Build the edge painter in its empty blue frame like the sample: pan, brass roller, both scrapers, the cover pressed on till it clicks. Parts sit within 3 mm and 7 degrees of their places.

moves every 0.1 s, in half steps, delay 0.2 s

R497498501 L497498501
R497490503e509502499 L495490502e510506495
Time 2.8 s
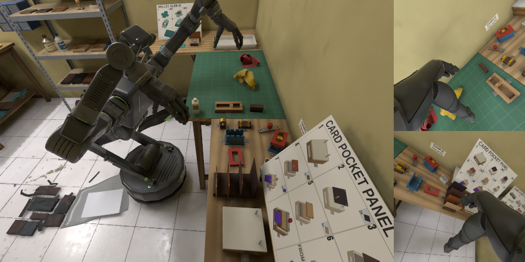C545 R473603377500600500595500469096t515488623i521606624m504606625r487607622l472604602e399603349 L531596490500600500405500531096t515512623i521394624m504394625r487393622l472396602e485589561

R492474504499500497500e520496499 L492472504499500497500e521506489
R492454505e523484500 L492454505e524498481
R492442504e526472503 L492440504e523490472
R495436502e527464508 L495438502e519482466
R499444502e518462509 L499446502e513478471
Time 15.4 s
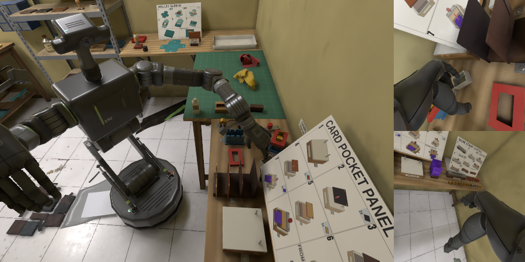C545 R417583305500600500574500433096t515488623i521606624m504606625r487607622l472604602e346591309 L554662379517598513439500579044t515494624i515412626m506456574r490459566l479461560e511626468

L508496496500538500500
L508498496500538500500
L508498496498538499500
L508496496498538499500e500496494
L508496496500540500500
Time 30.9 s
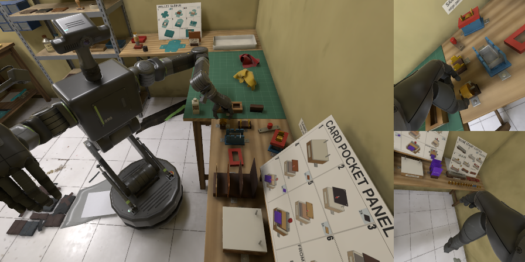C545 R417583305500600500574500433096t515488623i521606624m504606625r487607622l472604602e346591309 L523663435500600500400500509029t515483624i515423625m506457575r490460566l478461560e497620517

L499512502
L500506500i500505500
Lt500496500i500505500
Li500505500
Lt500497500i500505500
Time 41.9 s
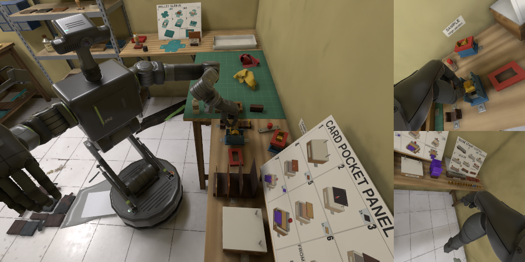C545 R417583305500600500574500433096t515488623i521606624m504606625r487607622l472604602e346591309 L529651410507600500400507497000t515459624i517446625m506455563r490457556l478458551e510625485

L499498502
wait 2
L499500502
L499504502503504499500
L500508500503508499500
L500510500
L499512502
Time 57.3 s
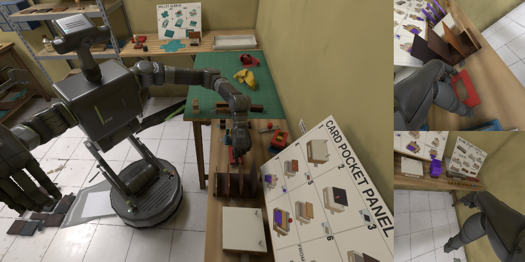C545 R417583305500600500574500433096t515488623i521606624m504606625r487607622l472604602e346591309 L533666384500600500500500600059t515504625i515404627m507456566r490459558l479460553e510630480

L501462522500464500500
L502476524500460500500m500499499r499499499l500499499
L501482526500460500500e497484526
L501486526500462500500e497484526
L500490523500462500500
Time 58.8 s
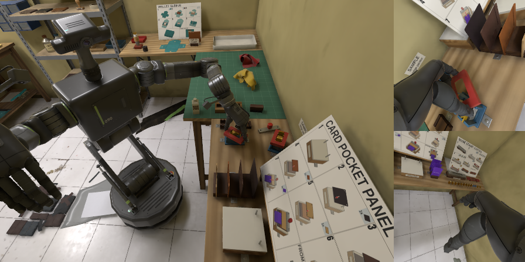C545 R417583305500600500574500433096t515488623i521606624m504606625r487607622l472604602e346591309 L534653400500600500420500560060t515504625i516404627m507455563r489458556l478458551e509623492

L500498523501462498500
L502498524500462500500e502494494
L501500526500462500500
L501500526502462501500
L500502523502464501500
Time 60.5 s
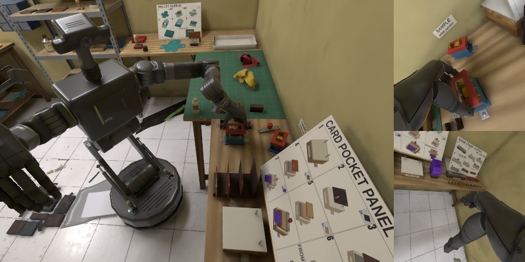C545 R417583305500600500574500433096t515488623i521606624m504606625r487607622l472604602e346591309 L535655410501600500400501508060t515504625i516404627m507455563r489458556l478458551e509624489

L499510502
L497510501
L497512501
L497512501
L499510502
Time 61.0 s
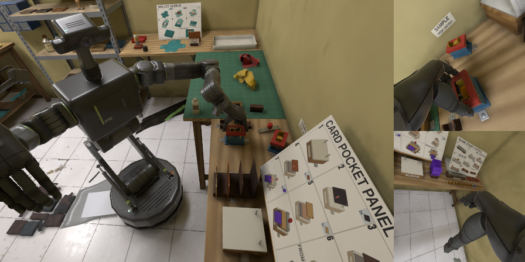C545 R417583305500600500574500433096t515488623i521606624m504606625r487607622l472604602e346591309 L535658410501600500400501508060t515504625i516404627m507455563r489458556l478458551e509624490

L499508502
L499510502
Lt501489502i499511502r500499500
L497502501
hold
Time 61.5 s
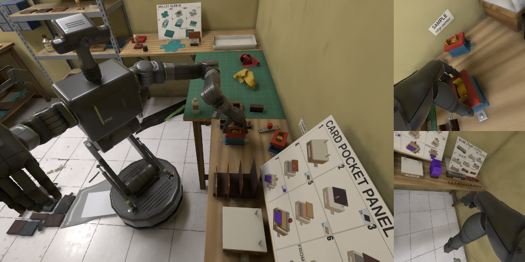C545 R417583305500600500574500433096t515488623i521606624m504606625r487607622l472604602e346591309 L535661410501600500400501508060t515504625i516404627m507455563r489458556l478458551e509626490

hold
Lt500487502i500511502
Lt501473502i501526502m500500501r500500501l501501501
Lt502456498i503543498
L499502502t502452496i503547496
L499508502r500500499
L499512502m500500499l500500499
L499516502t502452496
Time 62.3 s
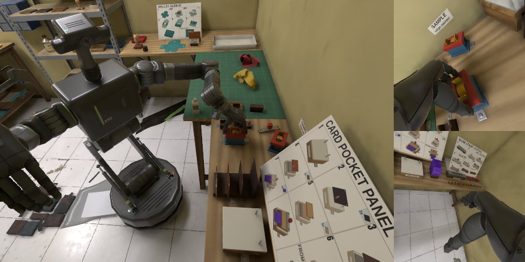C545 R417583305500600500574500433096t515488623i521606624m504606625r487607622l472604602e346591309 L535662409501600500400501508058t516503625i514407627m507455564r490457557l478459552e509626490

L499518502i504545496
L499522504
L499526504
L500530504
L501534503
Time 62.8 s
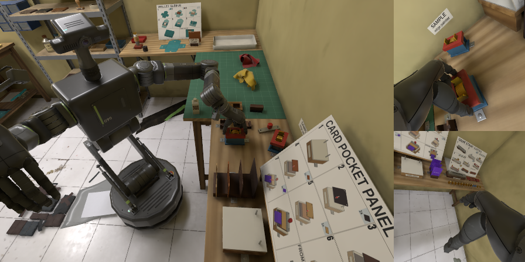C545 R417583305500600500574500433096t515488623i521606624m504606625r487607622l472604602e346591309 L535662409501600499400501508057t515503625i514406627m507455563r490457556l478459551e509626490

L500534504
L499534504
R506500500 L504502501500500500500
L502500501502500501500
hold
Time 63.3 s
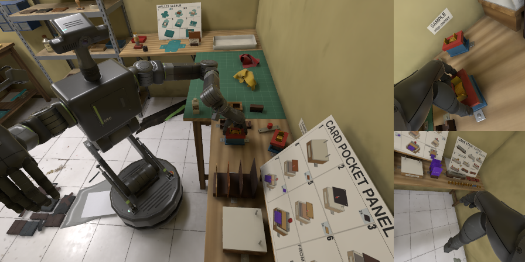C545 R416583305500600500574500433096t515488623i521606624m504606625r487607622l472604602e346591309 L535662409501600499400502508057t515502625i514406626m507455563r490457556l478459551e509627490

L501504503t502452496i504544497
hold
hold
L501502503502500501500t501466500i502532500
L499500502t500490501i500509501
Lt500501500i500499500
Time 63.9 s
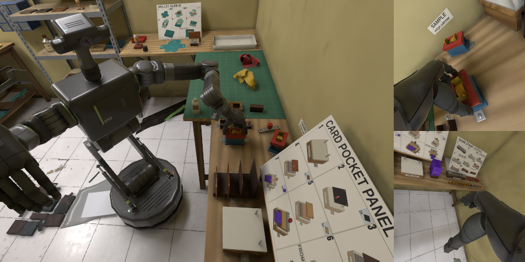C545 R417583305500600500574500433096t515488623i521606624m504606625r487607622l472604602e346591309 L535662409502600500400502508057t515503625i514406627m507455563r490457556l478459551e509627490

Lt500501500i500499500
Lt500501500i500499500
Lt500501500i500499500
Lt500505499i500496499m500501502r500501502l500501501
L499496502t500506498i501494498m500501506r500501504l500501503
L499478502i501493498l501502507
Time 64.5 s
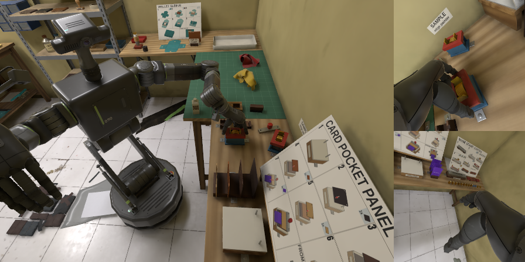C545 R417583305500600500574500433096t515488623i521606624m504606625r487607622l472604602e346591309 L535663409501600500400501508065t515508624i514400626m507455563r490458556l478459551e509627490

L499456502i501496499m500500506r500501506
L493434502t500501500m499500506l501500503
L486422503r500501505l500500502
L475416506i500499500r500500502l500500502
L466422506m500500501r500500502e506466489
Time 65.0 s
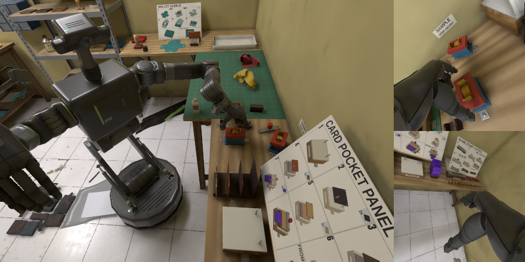C545 R417583305500600500574500433096t515488623i521606624m504606625r487607622l472604602e346591309 L534652410501600500400501508072t515513623i515395624m506456573r490460564l479461558e510623489

L466438505e505464493
L475456504e503464499
L486476503
hold
hold
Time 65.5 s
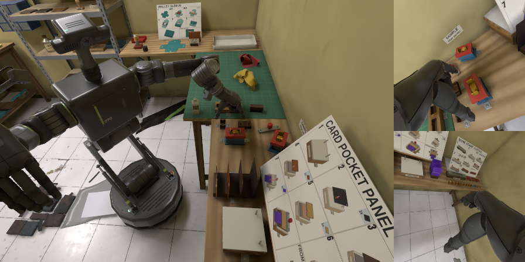C545 R417583305500600500574500433096t515488623i521606624m504606625r487607622l472604602e346591309 L528638411502600500400502508071t515512623i515396624m506456574r490460566l478461559e510616487

hold
hold
hold
hold
hold
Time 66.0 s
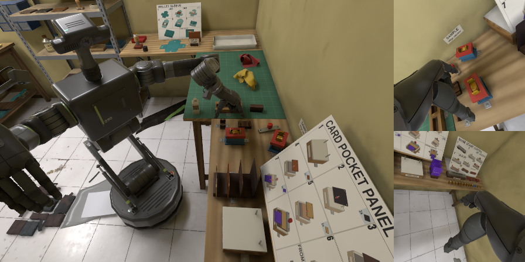C545 R417583305500600500574500433096t515488623i521606624m504606625r487607622l472604602e346591309 L528638411501600500400501508071t515512623i515396624m506456574r490460566l478461559e510616487

hold
hold
hold
hold
hold
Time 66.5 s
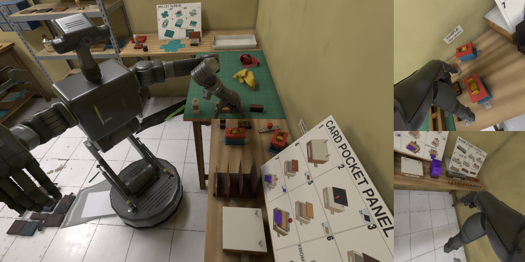C545 R417583305500600500574500433096t515488623i521606624m504606625r487607622l472604602e346591309 L528638411501600500400501508071t515512623i515396624m506456574r490460566l478461559e510616487

done
